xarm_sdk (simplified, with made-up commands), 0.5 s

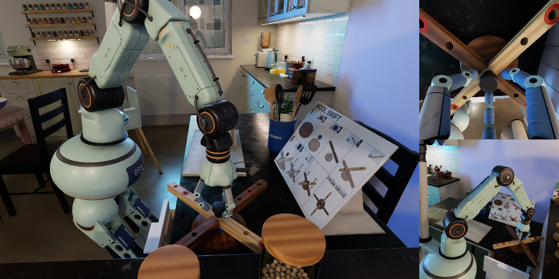R 412 -266 101, 0 0 -100, -43 -90 0, 48, tips 0 -32 146, 28 16 146, -28 16 146. Base. Camera 462 -783 527, -12 91 -40, 99 12 -3
arm.set_servo_cartesian([411.6, -266.5, 100.6, 179.9, 0.0, -25.7])
arm.set_gripper_position(287)
arm.move_thumb(0.0, -31.7, 146.2)
arm.move_index(27.9, 15.9, 146.3)
arm.move_middle(-27.8, 16.1, 146.2)
base.move(0.0, 0.0, 0.0)

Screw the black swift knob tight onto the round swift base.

arm.set_servo_cartesian([411.6, -266.5, 100.6, 179.9, 0.0, 34.4])
arm.set_gripper_position(288)
arm.move_thumb(0.0, -31.8, 145.4)
arm.move_index(28.1, 15.9, 146.2)
arm.move_middle(-28.0, 16.1, 146.1)
